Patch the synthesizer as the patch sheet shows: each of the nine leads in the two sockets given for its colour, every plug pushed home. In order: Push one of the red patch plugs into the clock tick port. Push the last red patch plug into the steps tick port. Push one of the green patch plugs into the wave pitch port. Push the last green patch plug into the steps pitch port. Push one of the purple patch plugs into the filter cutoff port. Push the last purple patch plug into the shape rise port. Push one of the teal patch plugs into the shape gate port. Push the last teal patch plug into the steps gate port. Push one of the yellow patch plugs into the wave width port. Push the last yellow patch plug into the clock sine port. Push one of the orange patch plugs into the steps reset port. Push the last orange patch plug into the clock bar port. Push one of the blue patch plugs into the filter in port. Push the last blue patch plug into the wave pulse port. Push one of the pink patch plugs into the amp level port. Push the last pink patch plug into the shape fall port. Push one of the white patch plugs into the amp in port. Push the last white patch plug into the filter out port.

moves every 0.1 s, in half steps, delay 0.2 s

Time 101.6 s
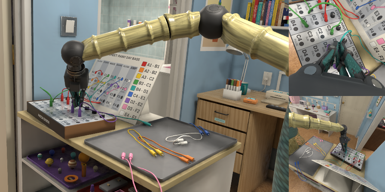C513 R444575534497584554600500505006e560492510

R508508500
R506508500501500499500
R503508500
R500512500
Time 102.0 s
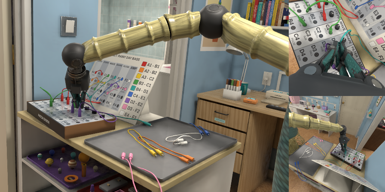C513 R445577534498583556600499505006e560492510

R499512499
R500512500
R500514500
R500518500
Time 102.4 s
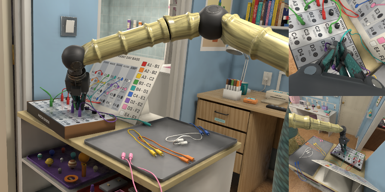C513 R445578534499583556600499505006e559493510

R500516500
R500520500
R500524500
R500526500
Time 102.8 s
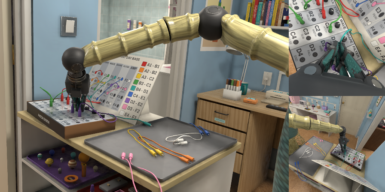C513 R445580534498582557600499505006e559493510

R500528500
R500528500
R500534500
R500538500
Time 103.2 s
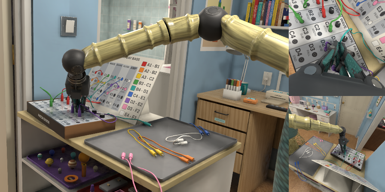C513 R445581534498582558600499505006e559494510

R499504501497500500500
R499504501496500499500
hold
hold
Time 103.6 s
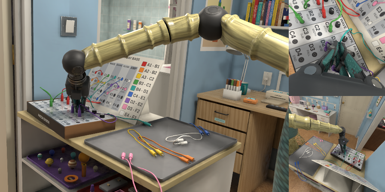C513 R445581534497582558600500505006e559493510

hold
hold
R499502499496500499510
R497500500494500497506
R497496503490502499500
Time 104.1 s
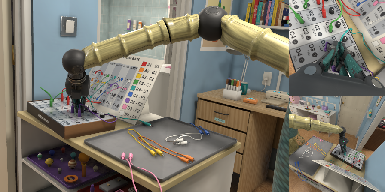C513 R445581534497582557600499505006e559494510

R499494501480500500500
R500490503469500500500
R500488506462500499500
R499488504462500499500
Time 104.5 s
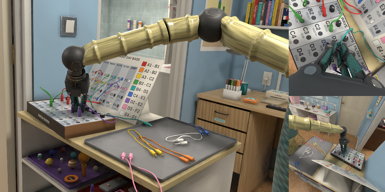C513 R445580534499587550600499505016e560495512

R499490504460500500500
R499492504460500500500
R501494507463500498500
R500496506470500499500
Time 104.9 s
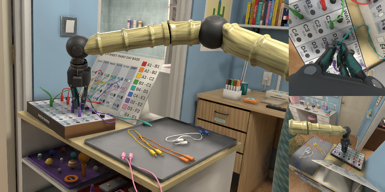C513 R444578534499597524600500505012e563502517

R499496501477500500488
hold
R500500500497500500500
hold
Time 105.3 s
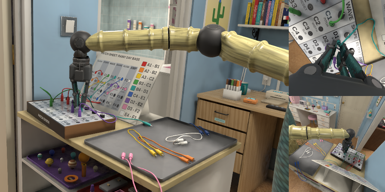C513 R444577536500600501600500505011e563509520

hold
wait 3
R500506500
R500510500
R500514500
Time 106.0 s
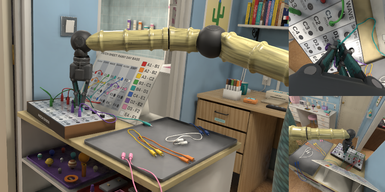C513 R445576536500600500600500505005e563509520

R500518500
R500522500
R500528500
R500532500
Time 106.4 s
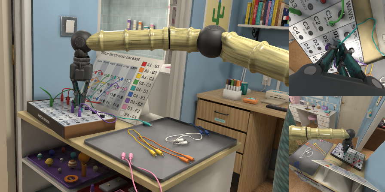C513 R445577536499600501600501505005e563509520

R500536500
R499540501
R499544501
R497506503499500499500
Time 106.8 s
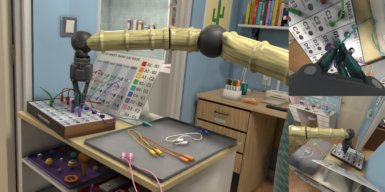C513 R445577536499600502600501505005e563509520

hold
R499506501
hold
hold
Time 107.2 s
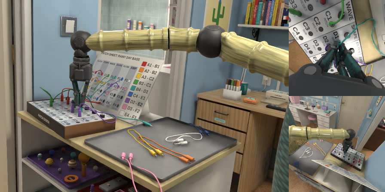C513 R444577536500600501600500504005e563509520

hold
R499502499496500499510
R497500500496500499506
R499498499
hold
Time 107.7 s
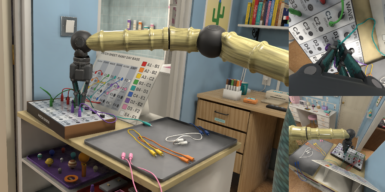C513 R444576536500600501600500504005e563509520

R503498497
R501502499500500500488
hold
hold
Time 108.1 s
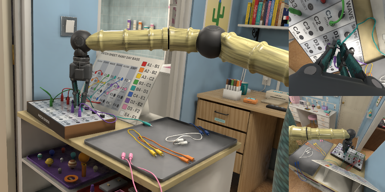C513 R444576536500600500600500504012e563509520

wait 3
R500502500
R500506500
R500510500
R500516500
R500520500
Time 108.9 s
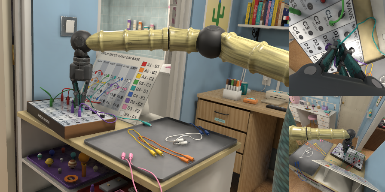C513 R445576536500600500600500504005e563509520

R500524500
R500528500
R500532500
R500538500
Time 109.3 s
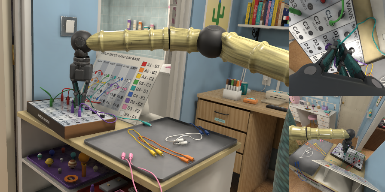C513 R445577535499600501600501504005e563509520

R499542501497498497500
R497504503500500500500
R499504501499500499500
hold
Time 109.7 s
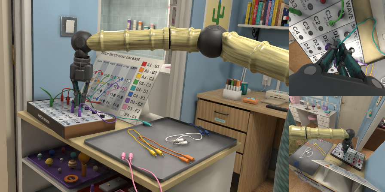C513 R445577535499600502600501504005e563509520

hold
R499506499
hold
hold
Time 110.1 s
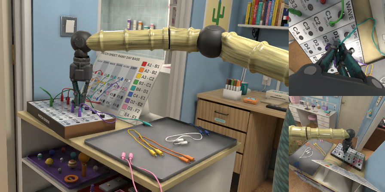C513 R445577536499600502600501504005e564509520

R501508499496498499500
R501514499
R499518499
R499524499
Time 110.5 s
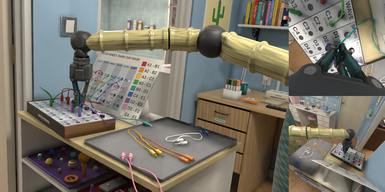C513 R445577536499600501600500505005e563509520

R499528499499500499500
R499534499
R500538500
R500544500
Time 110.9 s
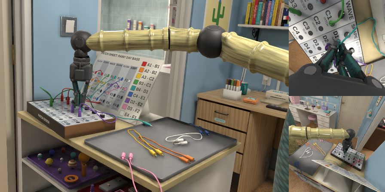C513 R445577536499600502600501505005e563509520

R500548500
R497552500
R497506503499500499500
R497506503496500499500
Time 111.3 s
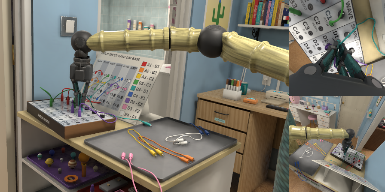C513 R445577535499600503600501504005e563509520

R499506501
hold
hold
hold
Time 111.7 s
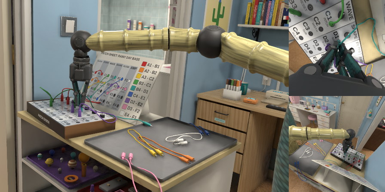C513 R444577536499600501600501504005e563509520

R500502497497498497500
R500496497
R499490499
R500482497
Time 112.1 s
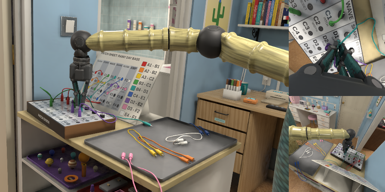C513 R445576536500600501600500505005e563509520

R501476499
R501476499
R500484500501500501500
hold
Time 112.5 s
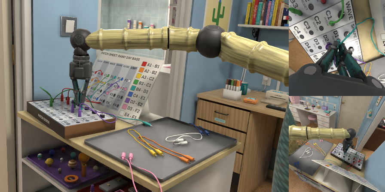C513 R445574536500600500600500505005e563509519

hold
hold
hold
R499500493500500517500
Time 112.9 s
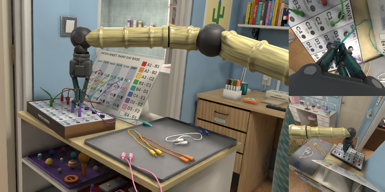C513 R444573536500600500600500505005e563508519

R498502487502500530500
R510500490499500524500
R515500493
R516500498
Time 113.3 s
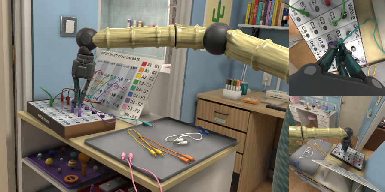C513 R445573534487599501599513505005e569506524

R514500505
R511500514
R504500518
R495500517
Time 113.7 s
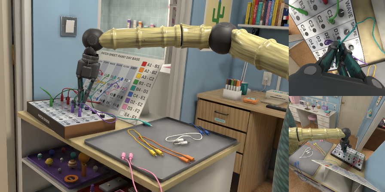C513 R448573534485599500599515505005e575505528

R489500511
R484500504
R482500499
R484500490
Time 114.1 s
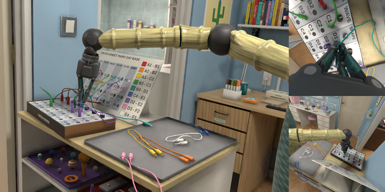C513 R447573538486599500599514505005e574506528

R488500483
R497500486
R504500490
R511498497
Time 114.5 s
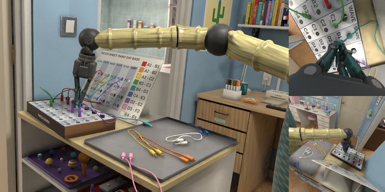C513 R444573536486599500599514505005e571507526

R513498504
R509498506
hold
hold
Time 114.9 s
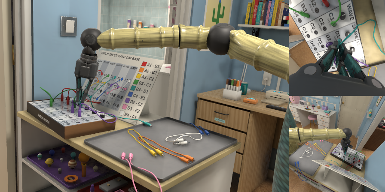C513 R446573536485599500599515505005e573506527

hold
hold
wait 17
R499498499501500499500
R497498500503500497500
